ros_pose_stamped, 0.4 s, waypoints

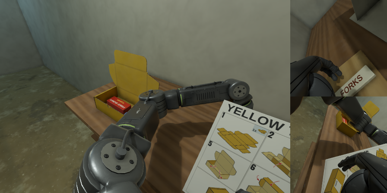R 292 73 962, 0 0 -100, -4 100 0, 81, tips 12 -11 103, 20 89 104, 6 90 105, -8 34 56, -18 33 50. L 588 283 874, 6 4 -100, -57 82 0, 54, tips 13 -6 105, 20 -73 106, 6 -72 106, -8 -33 56, -18 -32 50. Base. Head 69 33. Camera 86 85 1296, 30 78 -55, 93 -36 0
right_pose: {position: {x: 0.2925, y: 0.0732, z: 0.9624}, orientation: {x: -0.018, y: 1.000, z: -0.001, w: 0.001}}
right_gripper: {position: 0.0806}
right_thumb: {thumb_x: 0.0123, thumb_y: -0.0107, thumb_z: 0.1032}
right_index: {index_x: 0.0201, index_y: 0.0887, index_z: 0.1041}
right_middle: {middle_x: 0.0057, middle_y: 0.0896, middle_z: 0.1051}
right_ring: {ring_x: -0.0084, ring_y: 0.0340, ring_z: 0.0557}
right_little: {little_x: -0.0180, little_y: 0.0325, little_z: 0.0504}
left_pose: {position: {x: 0.5876, y: 0.2827, z: 0.8736}, orientation: {x: -0.299, y: 0.954, z: 0.009, w: 0.032}}
left_gripper: {position: 0.0541}
left_thumb: {thumb_x: 0.0125, thumb_y: -0.0060, thumb_z: 0.1046}
left_index: {index_x: 0.0202, index_y: -0.0733, index_z: 0.1057}
left_middle: {middle_x: 0.0055, middle_y: -0.0721, middle_z: 0.1057}
left_ring: {ring_x: -0.0078, ring_y: -0.0335, ring_z: 0.0555}
left_little: {little_x: -0.0177, little_y: -0.0325, little_z: 0.0502}
base: {forward: 0.0000, left: 0.0000, turn_left: 0.000}
head: {pan: 1.201, tilt: 0.580}

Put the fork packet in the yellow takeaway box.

right_pose: {position: {x: 0.2925, y: 0.0731, z: 0.9624}, orientation: {x: -0.013, y: 1.000, z: 0.001, w: 0.001}}
right_thumb: {thumb_x: 0.0124, thumb_y: -0.0101, thumb_z: 0.1032}
right_index: {index_x: 0.0201, index_y: 0.0887, index_z: 0.1042}
right_middle: {middle_x: 0.0047, middle_y: 0.0896, middle_z: 0.1046}
right_ring: {ring_x: -0.0085, ring_y: 0.0340, ring_z: 0.0558}
right_little: {little_x: -0.0170, little_y: 0.0328, little_z: 0.0505}
left_pose: {position: {x: 0.5877, y: 0.2720, z: 0.8376}, orientation: {x: -0.301, y: 0.953, z: 0.008, w: 0.033}}
left_gripper: {position: 0.0414}
left_thumb: {thumb_x: 0.0125, thumb_y: -0.0128, thumb_z: 0.1046}
left_index: {index_x: 0.0202, index_y: -0.0676, index_z: 0.1057}
left_middle: {middle_x: 0.0055, middle_y: -0.0661, middle_z: 0.1057}
left_ring: {ring_x: -0.0078, ring_y: -0.0334, ring_z: 0.0555}
left_little: {little_x: -0.0175, little_y: -0.0325, little_z: 0.0502}
base: {forward: -0.0001, left: 0.0001, turn_left: 0.000}
head: {pan: 1.199, tilt: 0.580}
